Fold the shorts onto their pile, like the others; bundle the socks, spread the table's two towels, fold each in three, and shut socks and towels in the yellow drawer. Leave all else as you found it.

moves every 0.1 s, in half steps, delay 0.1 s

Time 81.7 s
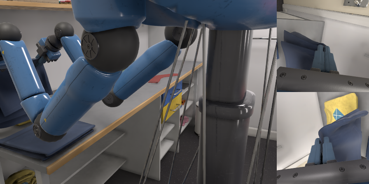C517 R387545514430561536555579472008e475573480 L359545460430562536445421529004e437573409

hold
hold
hold
hold
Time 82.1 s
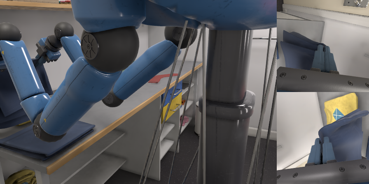C517 R387545514430561536555579472008e475573480 L359545460430562536445421529004e437573409

hold
hold
hold
hold
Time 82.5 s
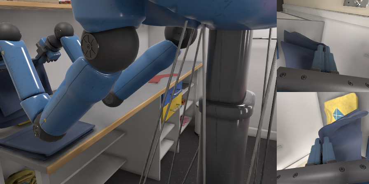C517 R387545514430561536555579472008e475573480 L359545460430562536445421529004e437573409

R496508503 L496508503
R493518507 L493518507
R492530512 L492530510
R492538512 L492540510
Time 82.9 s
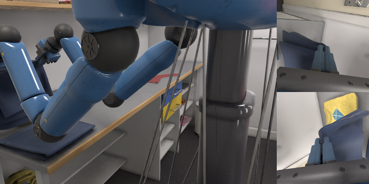C517 R386548515430561536555579472008e476574481 L358548461430562536445421529004e438574409

R495544507 L495546507
R502544502 L502544502
R511542496 L511542494
R521540490 L520540488
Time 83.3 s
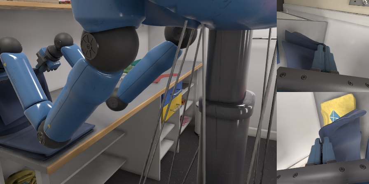C517 R385558516430562536555579472008e482579480 L357558462430562536445421529004e443580405

R528536485 L528536485
R534532484 L532532484
R535524482 L535526482502500502500
R539520481500500502500 L539520479
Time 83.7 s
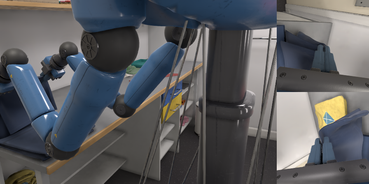C517 R391566513430561536555579472008e489586477 L363566459430561536446421528004e450586400

R541516479 L543514478
R543512478 L543512478500498502500
R543512480502500502500 L541514479
R541514481 L541516479500500502500
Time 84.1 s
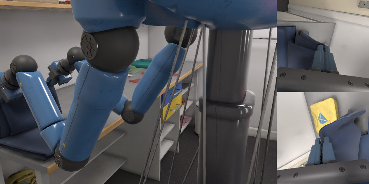C517 R400570508429560536554580472008e498591473 L372570455429560536446420527004e458592395

R539518479501500504500 L539518479
R537522481 L537520481501500504500
R538524483502500502500 L537524481503500504500
R538524483502500502500 L537526481503500504500
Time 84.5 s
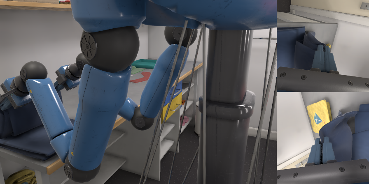C517 R408574504428559537552581473008e508596470 L381574450428559537448419527004e467596389

R535526482503500504500 L535526482
R535528482 L533528482500500502500
R534528484501500504500 L533530482501500504500
R532530484501500504500 L534530484
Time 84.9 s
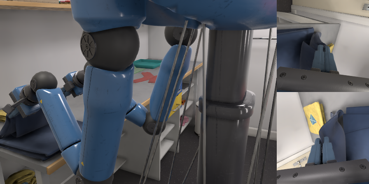C517 R416581500427557537551582474008e520600467 L389581446427557538449418526004e476600381

R532532484503500504500 L532532484503500504500
R532532484 L530532485503500504500
R532532484501500504500 L529534483503500504500
R530534485501500504500 L530534485
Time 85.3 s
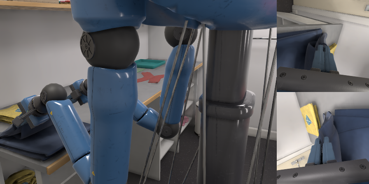C517 R423588497426555538549584475008e533601464 L395588443426555538451416525004e486601372

R530536485503500504500 L530534485501500504500
R530534485 L530534485501500504500
R530534485503500504500 L530534485503500504500
R528534487503500506500 L528534485503500506500
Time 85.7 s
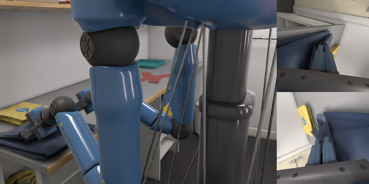C517 R429596493424553539547585476008e546601463 L402596439425553539453415524004e494601362

R530534487501500506500 L528534485503500506500
R530534485501500506500 L530534485503500506500
R532532484503500504500 L531532482
R534528484503500504500 L533528482501500504500
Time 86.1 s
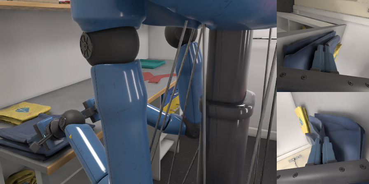C517 R436603490422549540543587478008e559599463 L408604436423549540457413522004e502599352

R528520485503500504500 L528520485501500504500
R523512490 L522514488
R513508494500500500500 L513508494500500500500
hold
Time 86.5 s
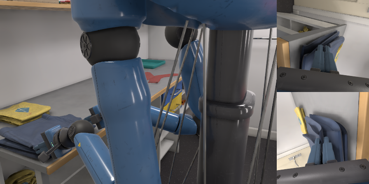C517 R441606487421546541541589479008e566598464 L414607433421546541459411522005e505597346

hold
hold
R500506500
hold
hold
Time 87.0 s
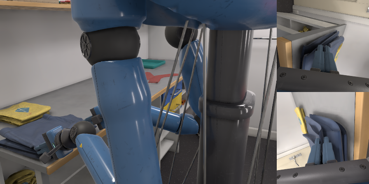C517 R441607487421546541541589479008e566598464 L414607433421546541459411521005e505597345

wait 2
R502500502 L505498493
R503494504497500496510 L510494488500498498510
R503490504500500498504 L508490490500498498507
R499486504500500500516 L501488496500500498518
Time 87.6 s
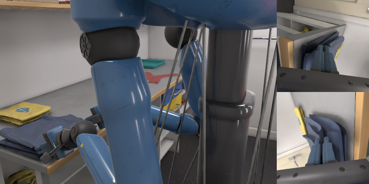C517 R442606487421547540542588479008e566598464 L415606432421546540459411521014e506597344

R497486505 L496488499
R497488505500500500520 L494488501500500500517
R503492506 L495490497
R514494508500500500521 L500494490500500500511
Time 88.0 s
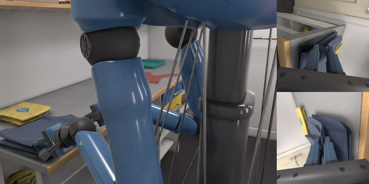C517 R442603488421547540542588479025e565598463 L414603431422547541458412521031e506597345

R532496507 L506496475
R546498506 L510496462
R553498511 L511498456
R550498518 L504498455500500500503
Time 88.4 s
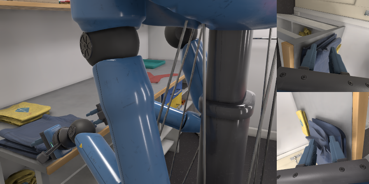C517 R451603490421547540542588479033e574595461 L416603424422547541458412521033e512594341

R536496530 L491496461
R518494544500502498504 L476492470498500498500
R503488550499502496500 L464488480
R492484550499500496505 L458486491497500496503
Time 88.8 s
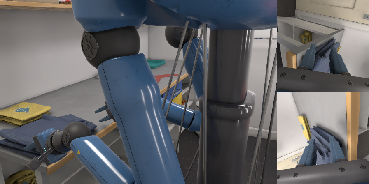C517 R456601499422548540543588478037e575593453 L412601417422548540458412522036e518594345

R486482547497500496500 L457484499
R479480542497500496500 L456480505497498496500
R474478539497500494500 L457478509497498492500
R472478535497500492500 L460476513497500492500
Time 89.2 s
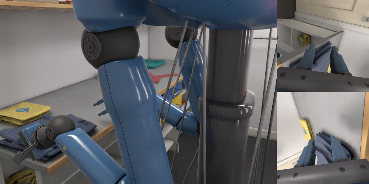C517 R451597508424551539546586476038e562598452 L402597418424552539454414524039e508599356

R467476532496500490500 L460476517497500492500
R465476530497500492500 L462476517497500492500
R465476530497500492500 L464476516497500492500
R464476528497500492500 L464476516497500492500
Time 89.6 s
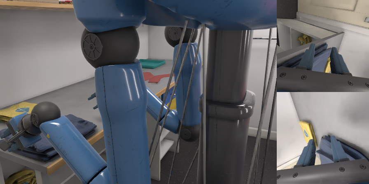C517 R444592515427557537551582474038e545601460 L394592422427557538449418526039e494601365

R462474525497500494500 L464474516497500494500
R463476523497500494503 L468476516497500494500
R471482517 L474482513497500494500
R478484512497502496500 L481486507
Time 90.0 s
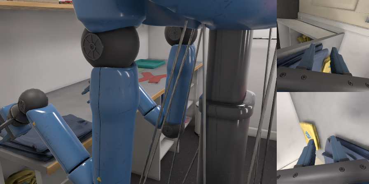C517 R436587520429561536554580473038e532601468 L387587425430561536446421528039e482601372

R489490506 L492492503
R498496500500500500500
L500498500
L500498500
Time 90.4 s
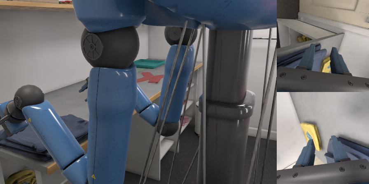C517 R435586521430562536555579472041e529601469 L385586426430561536445421528039e480601373

hold
hold
hold
R500500500
R498502502 L500500502
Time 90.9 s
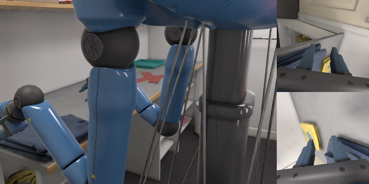C517 R435586521430562536555579472041e529601469 L385586426430561536445421528039e480601373

hold
hold
hold
R500496500 L500496500
R500484500e500486500 L500484500e498486500
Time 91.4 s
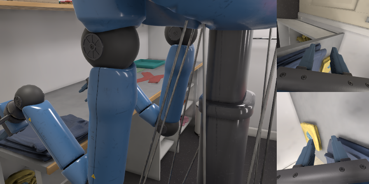C517 R434586522430562536555579472041e529601470 L385586426430561536445421528039e480601374

R500470500e502468498 L500470500e500468500
R502456500e500458500 L500456500e498458500
R502448498e494458503 L502448500e493458505
R500452500e494460503 L502452500e494460503
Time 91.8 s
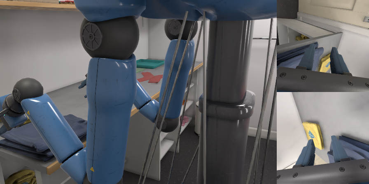C517 R435578521430562536555579472041e528593470 L385578426430561536445421528039e479593374

R500460500e500460500 L500460500e498460500
R500460500e500460500 L500462500e500460500
R500460500e502460500 L500462500e500460500
R500460500e500460500 L500460500e500460500
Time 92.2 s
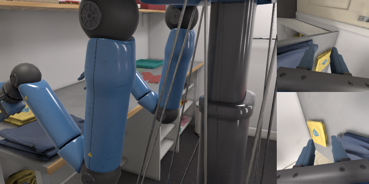C517 R434569521430562536555579472041e528584470 L385569426430561536445421528039e479584374

R500462500e502460500 L500462500e500460500
R500464500e504460497 L500464500e504460497
R500474500e509462494 L502474498e509462494
R500486500e507478495 L502486498e508478497
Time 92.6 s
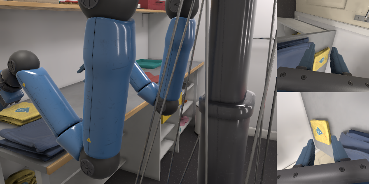C517 R434561522430562536555579472041e529575470 L385561426430561536445421528039e480575374

L500496500
hold
R500498500
hold
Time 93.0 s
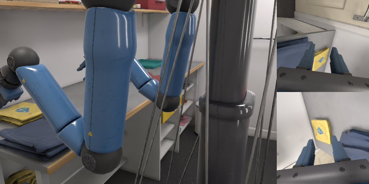C517 R434560521430562536555579472041e529575469 L385560426430561536445421528039e480575373

E498500
E484505
E460513
E438520
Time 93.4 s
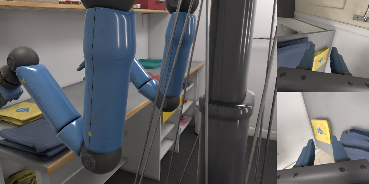C517 R434560521430562536555579472041e529575469 L385560426430561536445421528039e480575374

E434522
E452516
hold
hold
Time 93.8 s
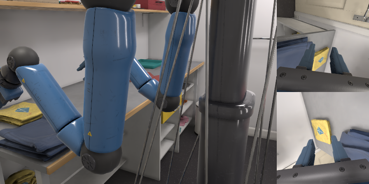C517 R434560521430562536555579472041e529575469 L385560426430561536445421528039e480575374

hold
hold
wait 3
B500498500
B500495500
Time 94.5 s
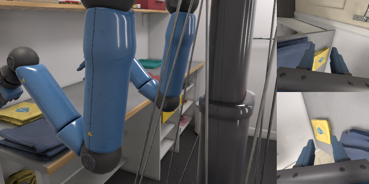C517 R434560521430562536555579472041e529575470 L385560426430561536445421528039e480575374

B501491500
B501488500
B502484500
B502481500
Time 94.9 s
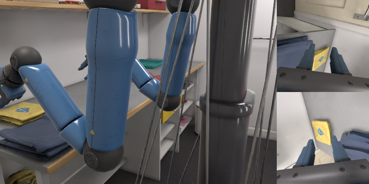C517 R436560525430562536555579472041e531575474 L387560430430561536445421528039e482575378

B502478500
B502475500
B502471501
B503468501
